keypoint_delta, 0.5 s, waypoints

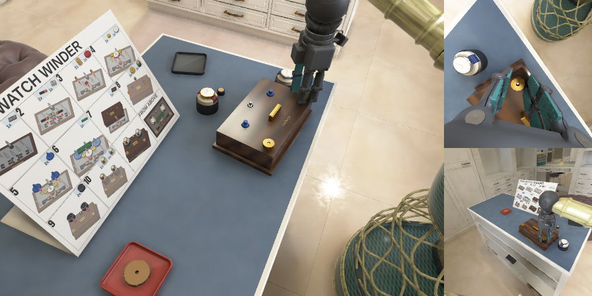R 219 566 678, 0 100 0, 18 0 -98, 33. Base. Camera 653, 2 76 65, 100 -3 0

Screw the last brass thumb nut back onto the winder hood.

R500500501488500466513500533 B500500500
